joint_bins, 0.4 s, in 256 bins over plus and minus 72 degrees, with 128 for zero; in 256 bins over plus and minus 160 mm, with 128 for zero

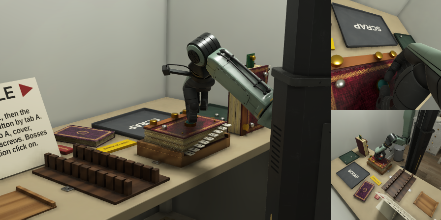R joints -45 -12 135 -30 -98 44, 389 180 94, 1 0 -100, 98 -17 1, 3, tips 22 39 129, 25 69 131, 8 53 89, -13 48 79. Torso joints 659. Base. Camera -1107 548 535, 95 -18 -26, -19 -98 1

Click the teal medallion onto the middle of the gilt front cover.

128 127 125 128 131 130 0 128 131 128 128 126 128 128 128 128 128 128 128 128 128 128 128
